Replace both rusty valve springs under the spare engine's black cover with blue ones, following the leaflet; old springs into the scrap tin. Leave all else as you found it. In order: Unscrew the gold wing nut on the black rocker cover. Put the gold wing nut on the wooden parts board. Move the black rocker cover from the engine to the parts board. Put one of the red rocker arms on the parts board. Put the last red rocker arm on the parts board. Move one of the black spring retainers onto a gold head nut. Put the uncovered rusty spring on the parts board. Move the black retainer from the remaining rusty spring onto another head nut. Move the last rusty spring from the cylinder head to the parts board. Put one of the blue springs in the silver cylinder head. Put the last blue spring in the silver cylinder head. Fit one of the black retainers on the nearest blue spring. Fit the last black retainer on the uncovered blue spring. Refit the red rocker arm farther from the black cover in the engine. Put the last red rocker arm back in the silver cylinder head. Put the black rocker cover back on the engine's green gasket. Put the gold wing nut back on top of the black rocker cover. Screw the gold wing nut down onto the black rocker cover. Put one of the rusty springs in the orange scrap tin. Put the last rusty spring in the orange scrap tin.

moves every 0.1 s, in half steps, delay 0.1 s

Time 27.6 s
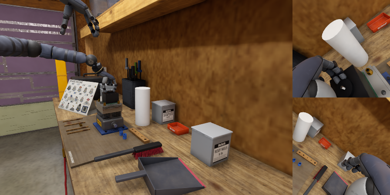C513 R433477421500600500585500553096t515488623i521606624m504606625r487607622l472604602e455439339 L437553525500600500415501447038t515481624i523428625m506429626r490460566l479461560e342489487

Lt500495500m500499500
Lt500495500
Lt500496499i500503499m500503499
Lt501489498i500508499m500508498r500500498l500500498
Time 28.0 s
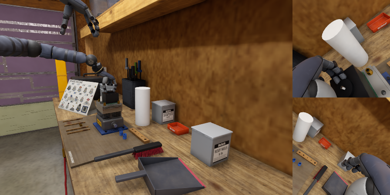C513 R433477421500600500585500553096t515488623i521606624m504606625r487607622l472604602e455439339 L437553525500600500415500447036t515478625i524427625m506428626r490460566l479461560e342489487

Lt501481495i499511498m500512496r500500497
Re500500500 L500494500t501480494i499511498r500500497l501500497e502490501
L500482500t502479494m500511496r500500497
L502468501i499511498r500500497l501499497
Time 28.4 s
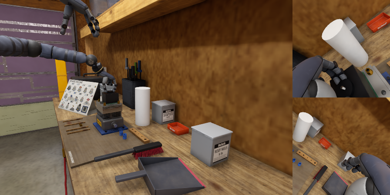C513 R433477421500600500585500553096t515488623i521606624m504606625r487607622l472604602e455439339 L437553525500600500415500447032t515477624i524430625m506430625r490460563l479461558e342488487

L500460500r500500497
L501452498r500500497l500500498
L499444498i498511497r500499497l500500498
L501430498
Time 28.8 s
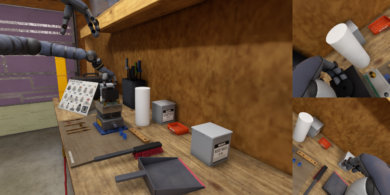C513 R433477421500600500585500553096t515488623i521606624m504606625r487607622l472604602e455439339 L437545525500600500415501447031t516476624i525430626m507431625r490460560l479460554e341485487

L500414500r500499498l500499498
L499410498e499466498
L498420493
L496442478r499499499l500499499
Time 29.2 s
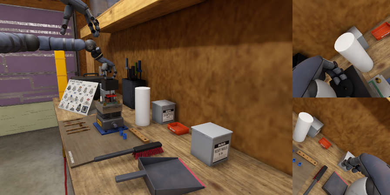C513 R433477421500600500585500553096t515488623i521606624m504606625r487607622l472604602e455439339 L437529525501600500415501447031t516476624i524430625m507431625r490459557l479460552e340480487

L488468459
L481496441
L476522423
L472540413r500499499
